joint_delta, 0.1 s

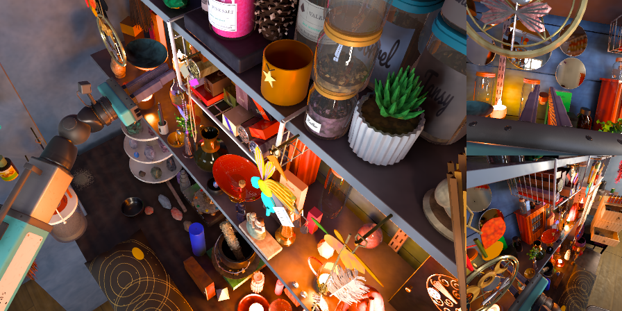R joints -10 106 101 -82 -31 74, 884 11 605, 92 -36 16, -36 -93 0, 20. Torso joints 600. Camera 296 -556 1274, 52 33 -79, 53 -85 0

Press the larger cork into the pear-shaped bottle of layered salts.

R500472522410526595480
